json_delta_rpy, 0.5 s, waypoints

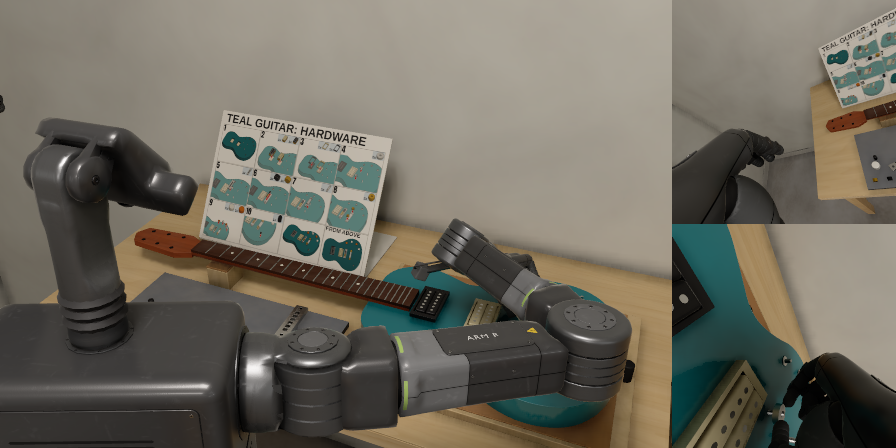R 437 -574 65, -22 -51 -83, 91 -40 0, 7, tips 17 31 107, 18 61 108, 7 44 66, -10 42 59, -21 41 53. L 389 268 460, 1 -1 -100, -100 0 -1, 96, tips 15 12 123, 21 -106 124, 4 -106 125, -13 -107 122, -28 -104 102. Base. Camera -529 -263 817, 86 2 -51, 1 -100 -2

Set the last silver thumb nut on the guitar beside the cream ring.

{"right": {"position": {"x": 0.6, "y": 0.2, "z": -8.0}, "grip": 0.09, "thumb": {"thumb_x": 0.0, "thumb_y": -1.9, "thumb_z": -0.1}, "index": {"index_x": 0.1, "index_y": 1.9, "index_z": -0.1}, "middle": {"middle_x": 0.0, "middle_y": 0.1, "middle_z": -0.5}, "ring": {"ring_x": -0.1, "ring_y": -0.1, "ring_z": -1.4}, "little": {"little_x": -0.2, "little_y": 0.1, "little_z": -0.8}}, "left": {"position": {"x": -0.5, "y": -0.4, "z": 0.2}, "rotation": {"roll": 0.6, "pitch": 0.5, "yaw": 0.0}}, "base": {"forward": 0.1, "left": 0.0, "turn_left": 0.0}}
